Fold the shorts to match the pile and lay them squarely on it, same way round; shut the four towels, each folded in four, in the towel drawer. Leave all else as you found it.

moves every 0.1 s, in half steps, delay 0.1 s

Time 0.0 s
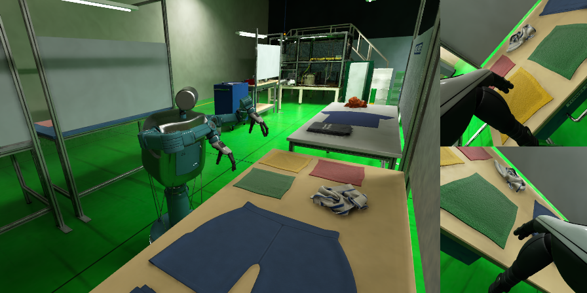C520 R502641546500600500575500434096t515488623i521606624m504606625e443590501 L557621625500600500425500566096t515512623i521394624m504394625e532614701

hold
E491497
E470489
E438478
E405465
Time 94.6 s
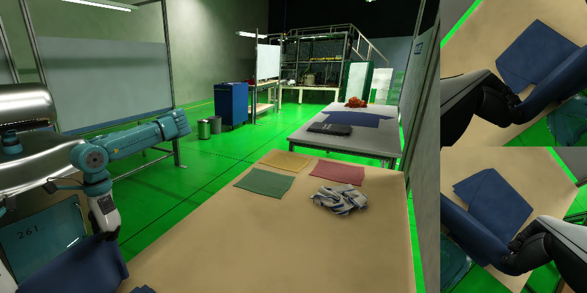C520 R390615334457586527573550454001t518532625i521548625m504547624e341560279 L417615378458586527427450546002t515469625i522452625m504452626e461555438

R525536483501500502500e513520499 L527536485e503512500
R530536482501500502500e517524498 L528536483501500502500e505526493
R533536479503500503500 L531536481501500502500e506530492
R534536478 L535536480503500503500
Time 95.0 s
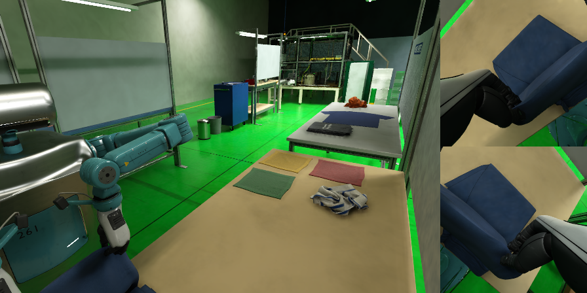C520 R395623331456585528572552455001t518532625i521548625m504546624e344565279 L423623375456585528428448545002t515469625i522452625m504452626e462560437

R536532477501500502500 L536532477
R536532477500500503500 L536532477501500502500
R536532477 L538530477500500503500
R537530476501500502500 L540530476500498503500
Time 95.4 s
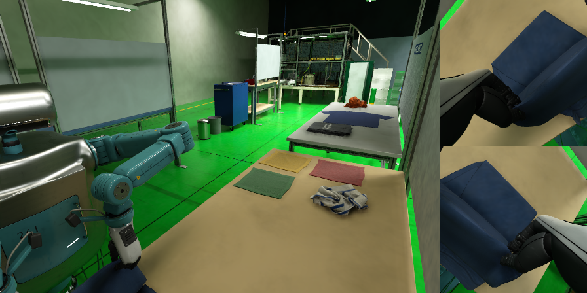C520 R403630326454584529571555455001t518532625i521548625m504546624e348569279 L430630370454584529429446545002t515469625i522452625m504452626e463565435

R537528476503500503500 L538528477503498503500
R537528476503500503500 L538528477503500503500
R538526477 L538526477
R538526477501500502500 L538526477501500502500
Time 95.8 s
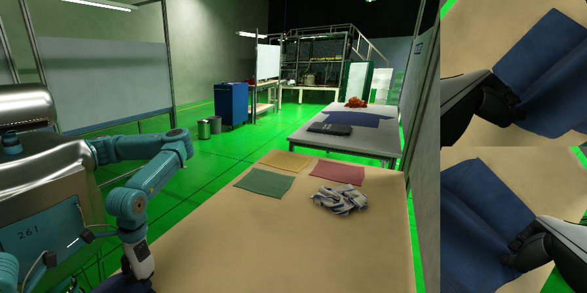C520 R411636321452582530570557456001t518532625i521548625m504546624e353573281 L438636365452582530430443543002t515469625i522452625m504452626e463571432

R537524476503500503500e526508512 L536524477503500503500
R537524476503500503500 L536524477501500504500
R536522477501500502500 L538522477501500504500
R536522477500500503500 L538522477
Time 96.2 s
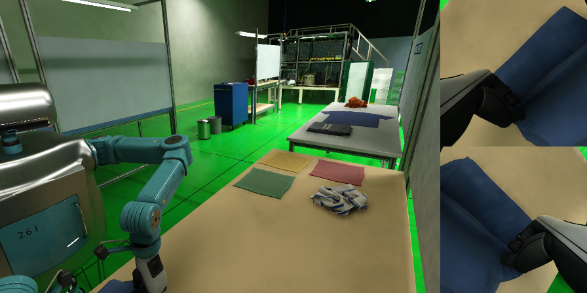C520 R419641316450581531568559457001t518532625i521548625m504546624e359575283 L446641360450581531432441543002t515469625i522452625m504452626e462575428

R536520477501500504500 L536518477501500502500
R534518478 L534518478501500502500
R533516479501500502500 L531516481503498503500e489508475
R531514481501500502500 L530514482
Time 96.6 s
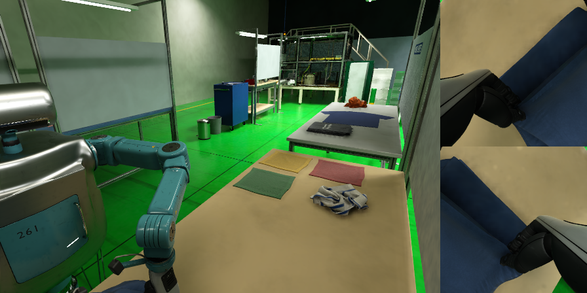C520 R426645311448579532567561458001t518532625i521548625m504546624e365579287 L454645355448579533433439542002t515469625i522452625m504452626e460579423

R528512483501500502500 L530512482501500502500
R525510483501500502500 L527512485
R524508485 L524510485501500502500
R522508486501500502500 L522506486
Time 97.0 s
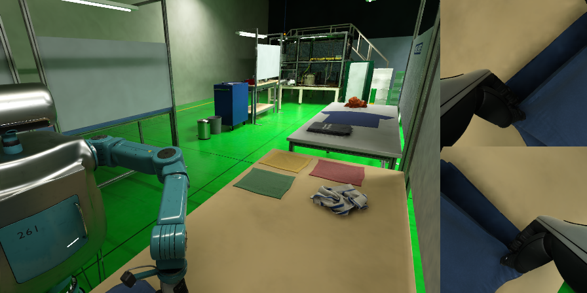C520 R432648308446578533566563459001t518532625i521548625m504546624e371581290 L460648352447578534434437541002t515469625i522452625m504452626e458581417

R519508489 L518506487500500503500
R513506491 L513506491
R508502493 L509504495
hold
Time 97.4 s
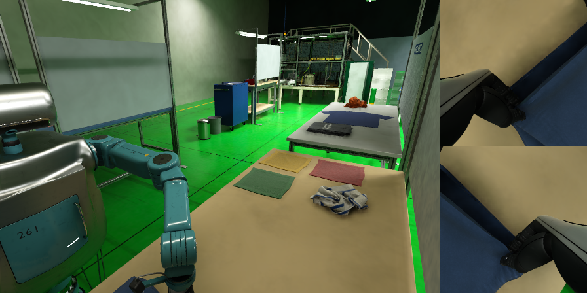C520 R436650305446577534565564459001t518532625i521548625m504546624e375583293 L463650349445577534435436541002t515469625i522452625m504452626e455584413

hold
hold
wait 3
R507504496 L506504498
R512510492 L512508492502498499500
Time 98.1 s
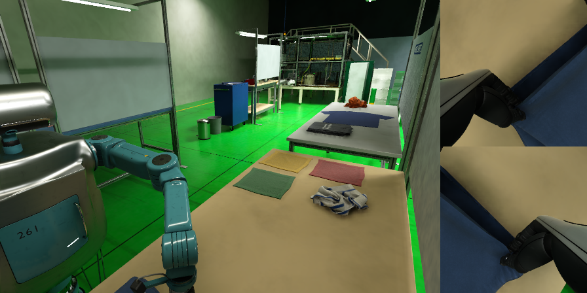C520 R436650305446577534565564459001t518532625i521548625m504546624e375583294 L464650349446577534435436541002t515469625i522452625m504452626e455584412

R516514491 L518512490
R518514490501500502500 L518514490
R518512490 L516514491
R513510491 L513510491
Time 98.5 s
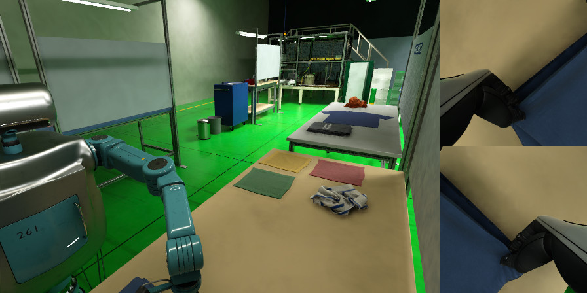C520 R439652303445576534565564460001t518532625i521548625m504546624e378585297 L467652347446577534435436540002t515469625i522452625m504452626e452586408

R508506493 L509506495
hold
hold
hold
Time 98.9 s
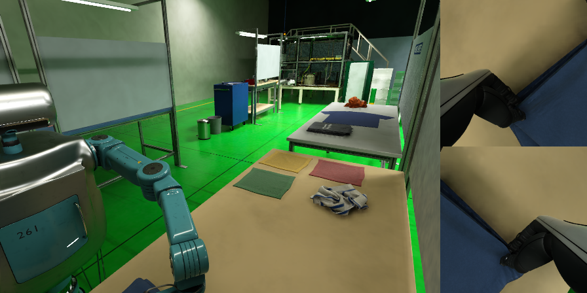C520 R441653302445576534565565460001t518531625i521548625m504546624e380587300 L469653346446577534435436540002t515469625i522452625m504452626e450587405

R500502500t502540481i496476487m501491495 L502502499501500502500t505459481i496524487m501513492
Rt500527489i498489494m501500498 Lt503473490i498511495m500503496
Rt497507497i500508500m500513501 Lt501493498i499491501m500488500
Rt497497499i501515501m499517501 Lt501503499i499489499m500484500
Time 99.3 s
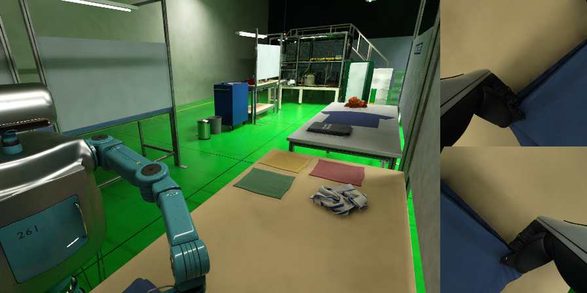C520 R441653302445576534565565460002t518532625i519550625m505549624e380587300 L469654346445576534435435540004t515468625i522450626m504449626e449588404

Rt497494500i503518500m499517501 Lt500505500i499484499m501486499
Rt498493500i502514499 Lt500507500i499486498m500490499
Ri501512500m499507501 L500500500t500504500i500491500m500493500
R500502500t500499500i500507499m500501500 Lt500501500i500496501m500495500
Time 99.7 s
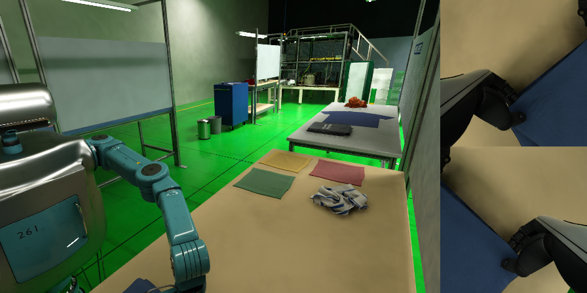C520 R441653302445576534565564460026t515527624i522569625m504567625e380587300 L469653346445576534435435540025t515473624i521434624m504433624e449588404

Ri499499501 Lt500499500
Ri499495501m500499501
Lm500501501
Rt500501500m500498500 Li501498501m500502501
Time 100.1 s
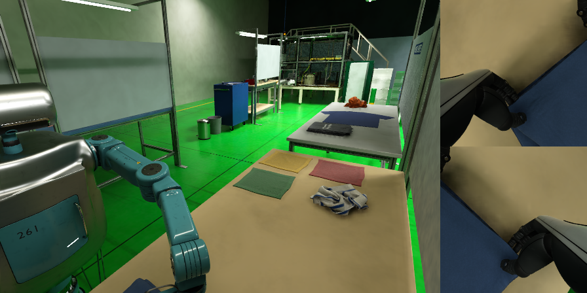C520 R441654302445576534565564460026t515527624i521568625m504567625e380587300 L469653346445576534435435540025t515472624i521434625m504430624e449588405

Lm500503501
hold
Li500498501
Lm500501500
hold
Ri500499500 Li500498501
hold
R502498499499500498500 L499500498499500498500
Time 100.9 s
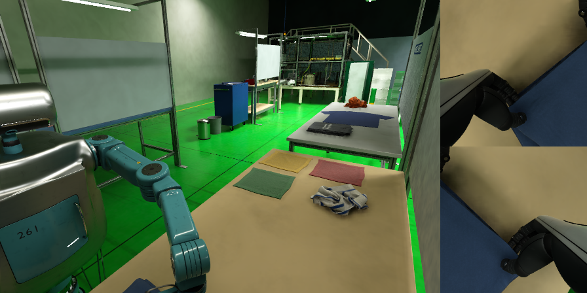C520 R441654302445576534565565460023t515528624i521566626m504566625e380587300 L469653346445576534435436540023t515472624i521435626m504434625e449588405

R505492496496500495500 L500496497497502497500
R508486493495500491500 L506488495496502493500
R511480491494500490500 L509482492494500490500i500499500
R509476492492500488500e487476485 L508478493491500487500i500501499
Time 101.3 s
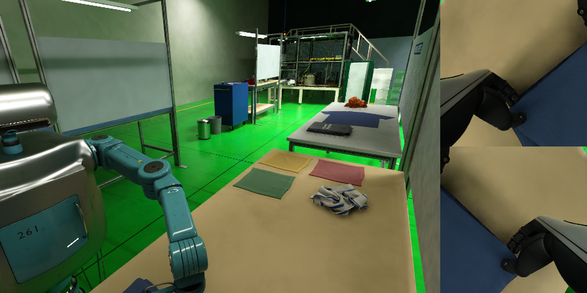C520 R442652301449580532567561458023t515528624i521565626m504566625e379586298 L470652345449579533433439542024t515472624i521433626m504434625e450586406

R507474496490500485500e479470479 L505476496490500485500
R500472497490500485500 L503474500490502485500
R495472497491502484500 L501472504490502485500
R489472496490502482500 L502472511488502484500e525464544
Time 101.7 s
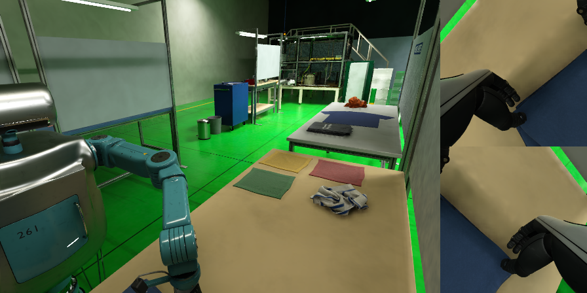C520 R444646300457587526573550454023t515528624i521565626m504566625e375580294 L471647345458586527427450546023t515472624i521434625m504434625e455582412

R482472495488502484500 L502472517488502484500
R476472494490502485500 L501472523490502485500
R472472492490504485500 L501472526490502485500
R465472491490504485500 L501472531490502485500
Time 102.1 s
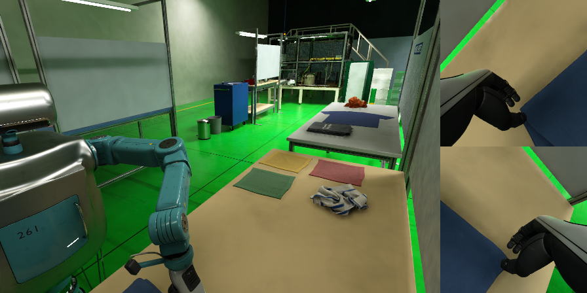C520 R440641298469593520578537449023t515528624i521565626m504566625e366575287 L472641348469593520422463551023t515472624i521434625m504434625e460575422

R460472490490502482500 L499472538490502485500
R458474492491502484500 L499474541490502485500
R458478494492502488500 L497478540491502487500
R462482496492502491500 L496482535494502490500
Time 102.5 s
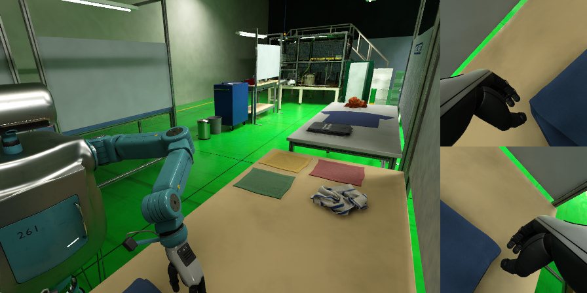C520 R432635296481597513580524445023t515528624i521565626m504566625e354572281 L472636356480597513420476555023t515472624i521434625m504434625e463569434

R470488497493500492500 L497486530495502491500
R479492497496500495500 L497490521498502494500
L498496510e499490508
R497498500 L500500503500500500500
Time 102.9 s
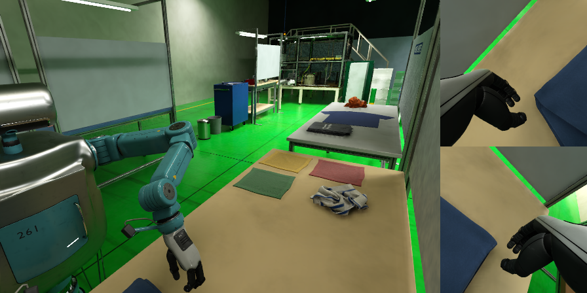C520 R427633295486599509581517444023t515528624i521565626m504566625e346571278 L472633361486598510419483556023t515472624i521434625m504434625e464567442

L500500500
hold
B500501500
B499504500
B498509500
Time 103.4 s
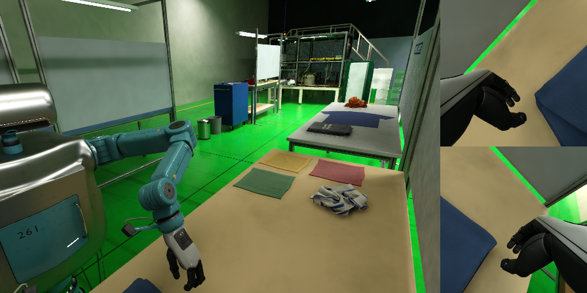C520 R427633296485598510581517444023t515528624i521565626m504566625e345571278 L472633361486598510419483556023t515472624i521434625m504434625e464566443

B497515500
B496521500
B495526500
B494531500
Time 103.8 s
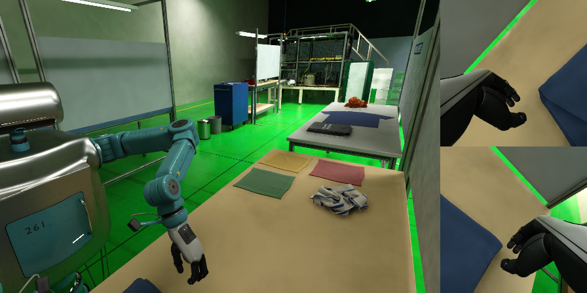C520 R429633301485598510581518444023t515528624i521565626m504566625e348571284 L474633367486598510419483556023t515472624i521434625m504434625e466566448

B494536499
B493541499
B492546500
B490550500
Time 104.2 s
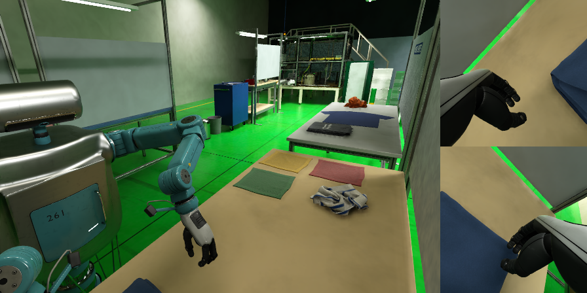C520 R435633315485598510581518444023t515528624i521565626m504566625e353571298 L480633381486598510419483556023t515472624i521434625m504434625e473566462

B490553500
B489556500
B489560499
B488563499
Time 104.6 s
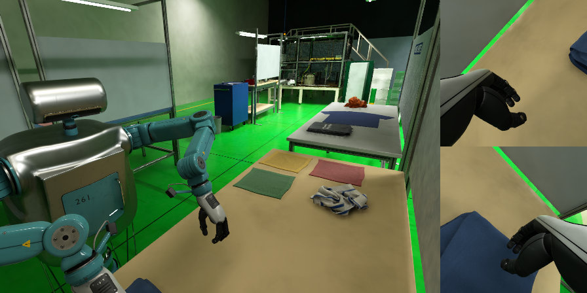C520 R444633337485598510581518444023t515528624i521565626m504566625e362571320 L489633403486598510419483556023t515472624i521434625m504434625e481566484

B488566500
B488568500
B487570499
B487571499
